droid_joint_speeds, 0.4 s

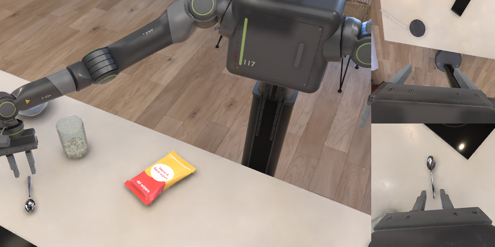R joints 44 49 34 -124 85 -70, 611 -582 54, 26 22 -94, 64 -77 -1, 35. L joints 3 144 138 -45 55 -148, 311 319 315, 0 0 -100, 0 -100 0, 110. Torso joints 802. Camera 1096 121 965, -66 -27 -70, -39 92 1

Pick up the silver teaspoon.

[0.04, -0.03, -0.09, -0.03, -0.04, -0.04, 0.76, -0.01, 0.00, 0.00, 0.00, 0.00, -0.01, 0.00, 0.000]
